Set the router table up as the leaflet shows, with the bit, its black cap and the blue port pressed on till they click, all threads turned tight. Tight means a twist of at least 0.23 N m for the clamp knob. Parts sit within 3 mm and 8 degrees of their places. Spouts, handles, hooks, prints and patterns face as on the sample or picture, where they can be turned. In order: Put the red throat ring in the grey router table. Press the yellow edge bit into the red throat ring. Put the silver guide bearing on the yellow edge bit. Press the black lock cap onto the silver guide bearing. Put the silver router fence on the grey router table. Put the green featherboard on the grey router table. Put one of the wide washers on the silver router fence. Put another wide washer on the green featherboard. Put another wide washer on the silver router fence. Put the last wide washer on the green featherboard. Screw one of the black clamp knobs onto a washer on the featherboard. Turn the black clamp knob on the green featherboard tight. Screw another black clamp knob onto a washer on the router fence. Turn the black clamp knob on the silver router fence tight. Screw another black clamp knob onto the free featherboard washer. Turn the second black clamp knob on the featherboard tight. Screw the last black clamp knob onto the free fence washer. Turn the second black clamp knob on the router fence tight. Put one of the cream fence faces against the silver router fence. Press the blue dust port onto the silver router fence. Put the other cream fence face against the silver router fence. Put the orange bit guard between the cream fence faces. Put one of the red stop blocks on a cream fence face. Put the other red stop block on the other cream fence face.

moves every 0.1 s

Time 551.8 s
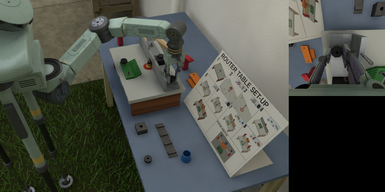C545 R533717502500600500402500482032e451676534

R500501500500557500500e499495499
R500501500500557500500
R500501500500556500500
R500501500500557500500e500500500
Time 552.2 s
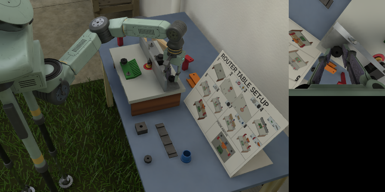C545 R533717502500600500421500561032e451676534

R500501500500557500500e498493499
R500501500500556500500
R500501500500557500500
R500501500500556500500
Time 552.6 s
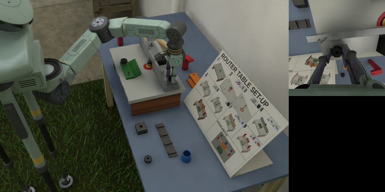C545 R533717502500600500492500600032e451676534

R500501500500547500500
R500501500500530500500
R500501500500516500510
R500501500500507500509
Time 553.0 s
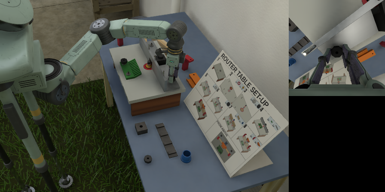C545 R533718502500600500531500595035e452678535

hold
R500499500
R500499500500488500500
R500499500500468500500
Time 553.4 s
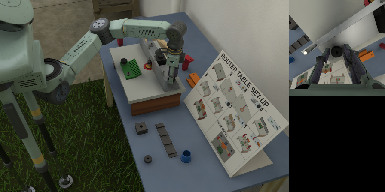C545 R533717501500600500520500598041e452678535

R500500500500453500500
R500500500500448500500
R500500500500449500500
R500500500500447500500
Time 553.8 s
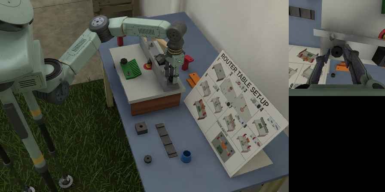C545 R533717501500600500448500585041e451675534

R500500500500448500500
R500500500500447500500
R501500500500449500500
R500500500500449500500
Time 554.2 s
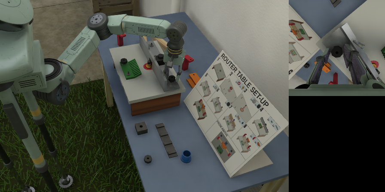C545 R533717502500600500406500534041e450671533

R500500500500448499500
R500500500500449499500e495486497
R500500500500449500500
R500499500500448500500e500492497
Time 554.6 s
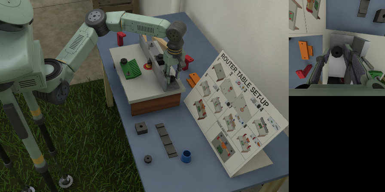C545 R533717501500600500413500451041e448665532

R500500500500448500500e500501501
R500500501500449500500
R500500500500449500500e500503501
R500500500500449500500
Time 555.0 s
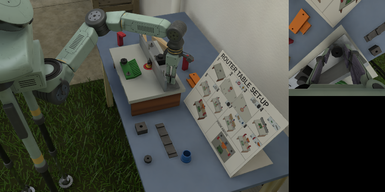C545 R533717501500600500470500405041e448665532

R500501500500448500500e499498499
R500499500500447500500e500502501
R500500500500455500500e500506502
R500501500500471500500
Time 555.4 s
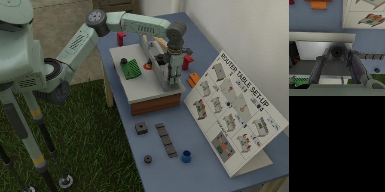C545 R533718502500600500537500407041e449666532

R500500500500485500500
hold
hold
hold
R500500500500500500481
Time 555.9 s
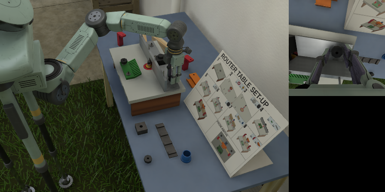C545 R533717502500600500545500411041e448665532

hold
hold
hold
hold
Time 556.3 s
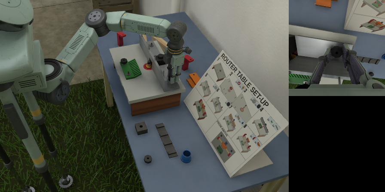C545 R533717502500600500545500411032e448665532

hold
hold
hold
R500500500500512500500
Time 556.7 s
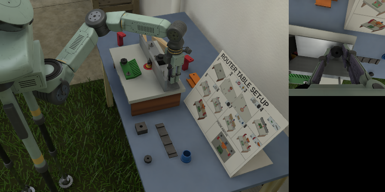C545 R533717502500600500545500411032e448665532

R500500500500534500500
R500500500500550500500
R500500500500554500500
R500500500500555500500
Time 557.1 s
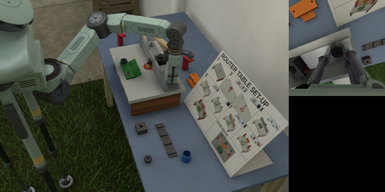C545 R533717502500600500495500400032e449669533

R500500500500555500500
R500500500500555500500
R500500500500555500500
R500500500500556500500
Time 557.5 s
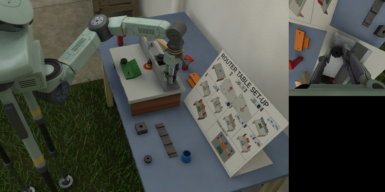C545 R533717501500600500419500442032e451674534

R500500500500556500500
R500500500500550500500e499498500
R500500500500542500500
R500500500500532500500
